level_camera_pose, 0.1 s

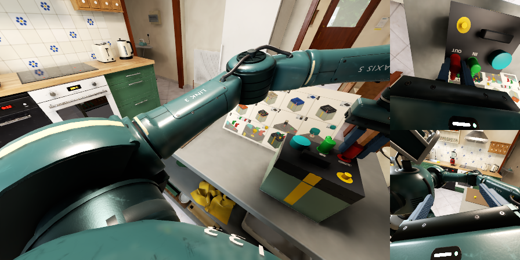R 309 31 24, -89 7 45, 40 -36 84, 110. L 402 248 225, 0 100 0, -75 1 66, 23. Base. Head 48 39. Camera 454, 0 63 78, 100 0 0
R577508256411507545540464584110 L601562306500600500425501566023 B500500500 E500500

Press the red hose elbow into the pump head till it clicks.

L601563306500600500425500566000
